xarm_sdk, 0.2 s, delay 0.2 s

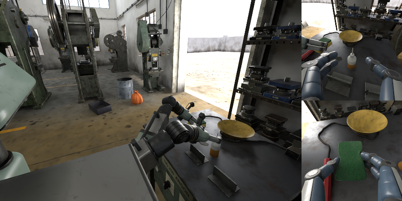R 291 -722 83, -10 -74 -67, -99 14 -1, 47, tips 0 -34 145, 12 29 146, -12 31 147. L 89 -620 160, 22 -87 -44, -97 -24 0, 68, tips 0 43 146, 12 -42 147, -12 -42 147. Camera -293 -175 540, 85 -36 -37, -40 -92 -3
right.set_servo_cartesian([290.6, -722.1, 83.5, -179.5, -48.0, -98.1])
right.set_gripper_position(316)
right.move_thumb(0.0, -33.8, 145.4)
right.move_index(11.5, 29.2, 146.5)
right.move_middle(-11.5, 31.1, 146.8)
left.set_servo_cartesian([89.1, -619.9, 160.0, -179.7, -64.1, -76.1])
left.set_gripper_position(458)
left.move_thumb(0.0, 43.3, 145.7)
left.move_index(11.5, -41.8, 146.6)
left.move_middle(-11.5, -41.8, 146.6)

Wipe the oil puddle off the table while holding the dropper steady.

right.set_servo_cartesian([291.0, -722.0, 82.8, -179.6, -48.0, -98.1])
right.set_gripper_position(216)
right.move_thumb(0.0, -29.2, 144.6)
right.move_index(11.5, 26.8, 146.2)
right.move_middle(-11.5, 27.5, 145.8)
left.set_servo_cartesian([88.3, -620.0, 135.3, -179.7, -64.1, -76.1])
left.set_gripper_position(462)
left.move_thumb(0.0, 43.5, 145.7)
left.move_index(11.5, -41.7, 146.6)
left.move_middle(-11.5, -41.7, 146.6)
